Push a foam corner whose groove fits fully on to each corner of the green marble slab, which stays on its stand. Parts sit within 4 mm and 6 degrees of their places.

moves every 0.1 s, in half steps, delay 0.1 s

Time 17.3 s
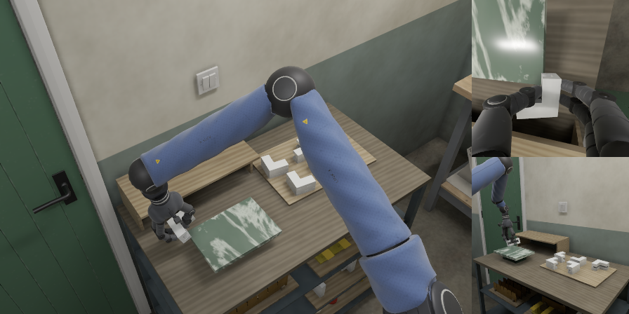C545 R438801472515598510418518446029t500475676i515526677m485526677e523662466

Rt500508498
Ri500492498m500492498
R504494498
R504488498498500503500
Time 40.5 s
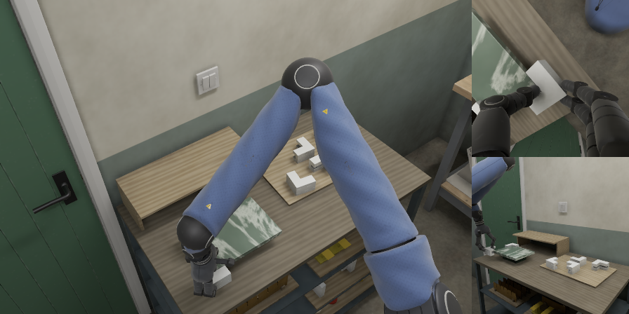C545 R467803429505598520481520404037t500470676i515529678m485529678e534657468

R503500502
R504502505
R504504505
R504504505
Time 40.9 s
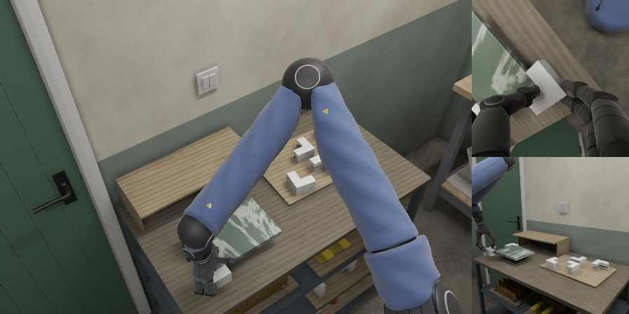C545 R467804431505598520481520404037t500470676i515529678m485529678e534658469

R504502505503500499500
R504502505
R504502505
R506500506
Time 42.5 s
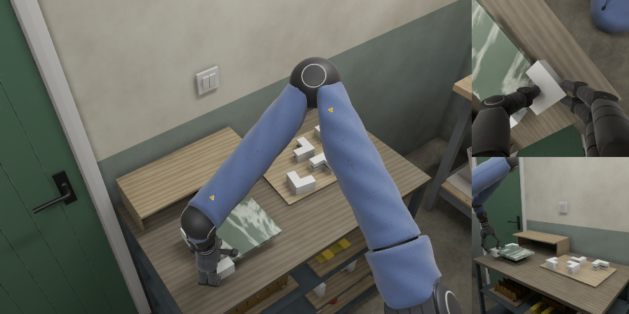C545 R469806439505598521481521404037t500470676i515529678m485529678e539660472

R505498508
R505496508
R504498509
R503498507
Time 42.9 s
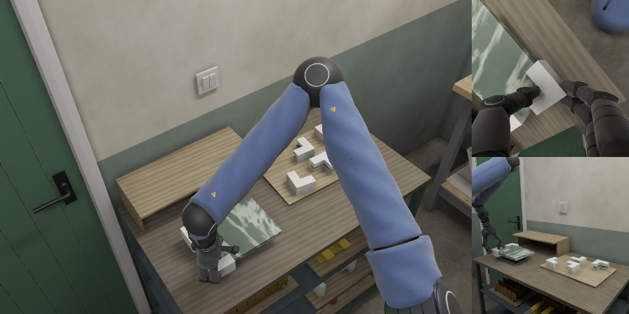C545 R470806442505598521481521404036t500470676i515529678m485529678e541660474

hold
hold
R501498498
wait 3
R501496498
hold
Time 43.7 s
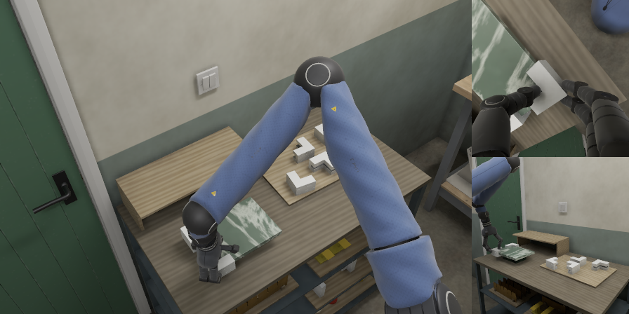C545 R470806442505598520481521404036t500471676i515530678m485530678e541660474

hold
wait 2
R501498498500500500500t500505499i500495499m500496499
Rt500499500i500501500m500501500
Rt500498500i500502500m500502500
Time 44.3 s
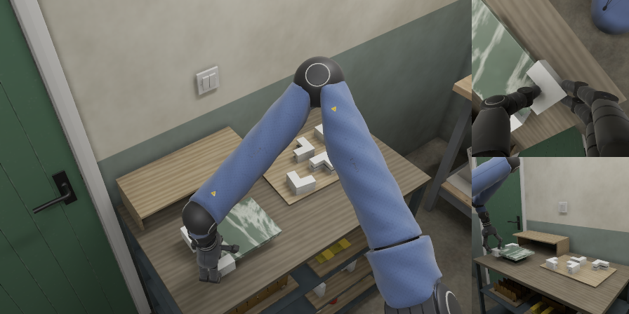C545 R469806442505598520481521404037t500470676i515530678m485530678e541660474

Rt500497500i500503500m500503500
Rt500496500i500504500m500504500
Rt500492500i500508500m500508500
Ri500508500
Ri500504500m500504500
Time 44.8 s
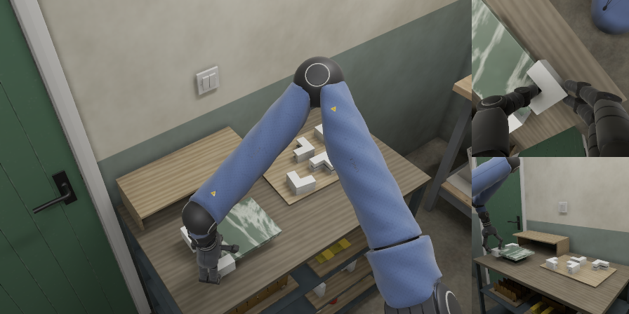C545 R469806442505598520481521404050t500464676i515536678m485537678e541660474

hold
R502496497
R503482499
R503462502
R512450515500506500500
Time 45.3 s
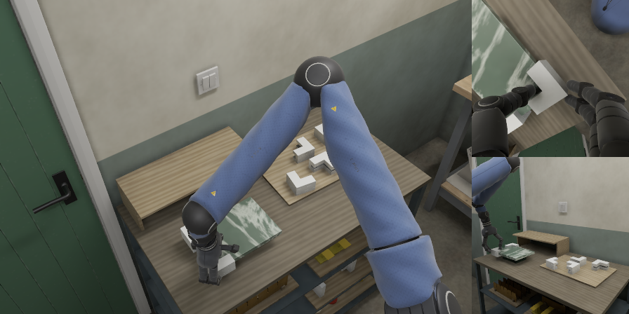C545 R470805442505598521481521404056t500461676i515539678m485539678e542660474

R525448532500512500500i500499500m500499500
R542460554503518499500t500501500i500498500
R553476570503522499500t500505499i500495499m500495499e568498519
R558490578501524498500t500502500i500498500m500498500e570494515
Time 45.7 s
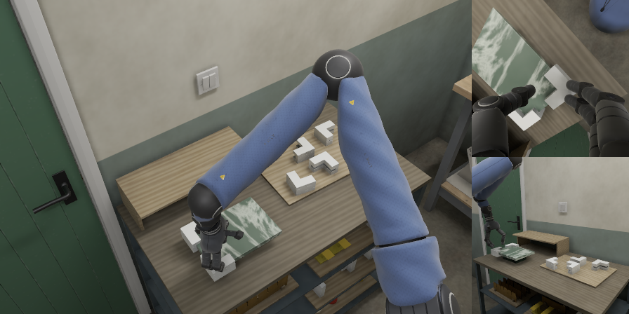C545 R475795450506598520473521406055t500461676i515538678m485539678e554658476

R558494578501524498500t500506499i500495499m500495499e563484504
R559498579503524499500t500501500i500498500m500499500e560484502
R558496581503524499500t500505499i500495499m500496499e564504514
R558496581503524499500t500498501i500501501m500501501e567522525
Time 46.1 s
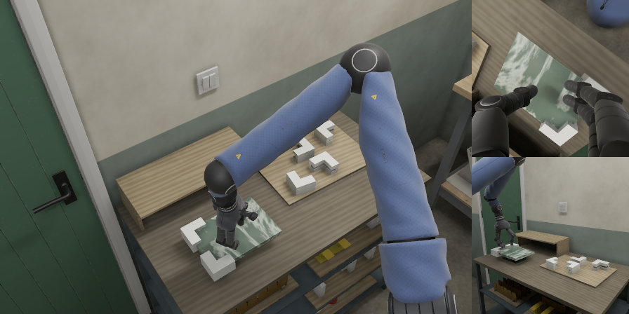C545 R487794467510598519457521412046t500465676i515534678m485535677e570655478

R558500581501524498500e552502506
R559500579501524498500e542484493
R558494581504524498500e545496500
R558494581503524499500t500499500i500501500e549512509
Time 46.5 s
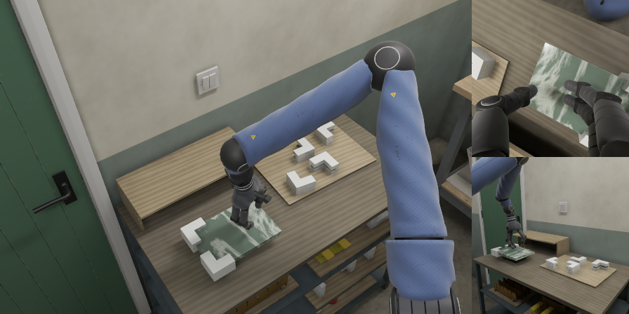C545 R500794486513598516441521422048t500464676i515534678m485536678e583655480

R560498582503524499500
R560498582503524499500
R558498581503522499500
R558498581504522498500
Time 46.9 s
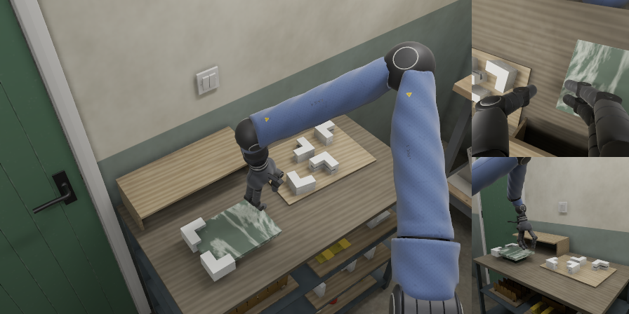C545 R513794504516598514428521434050t500463676i515535678m485536678e595658481

R559496579504524498500
R558498581501524498500e518510504
R558500581501524498500
R554504573503522499500
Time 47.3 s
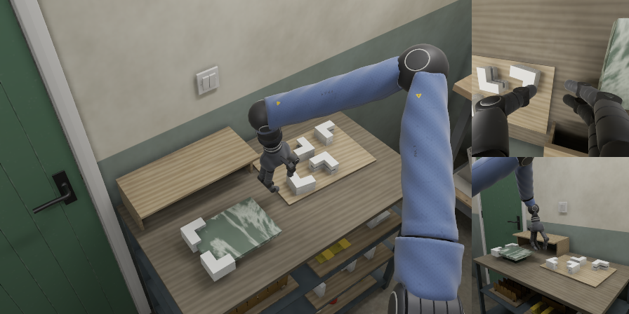C545 R526794523519598511418522448050t500463676i515535678m485536678e603660482

R547508564503520499500
R534514547503514499500
R519520526503508499500
R511516509503504499500
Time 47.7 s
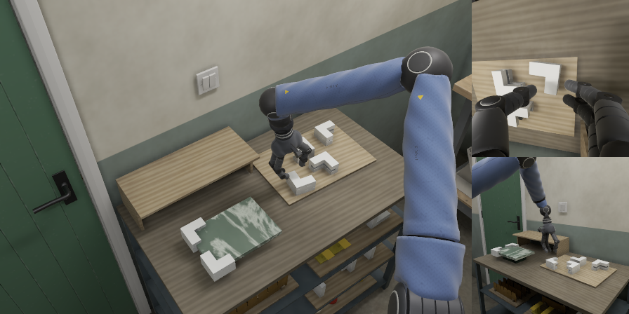C545 R537796537520598509411522461050t500463676i515535678m485536678e606663483

R504504500
hold
hold
hold
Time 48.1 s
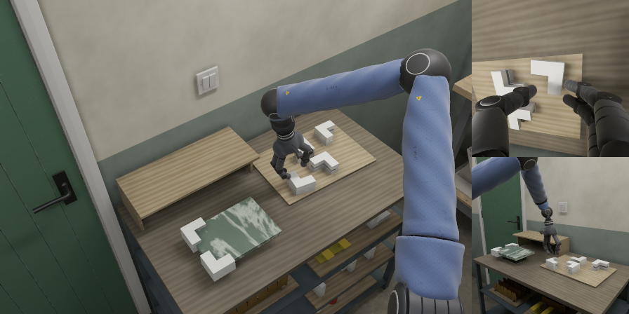C545 R538799539521597509410523462050t500463676i515535678m485536678e606664484

R501498498
R501502498
R501514498500502500500
R503530499498502499500
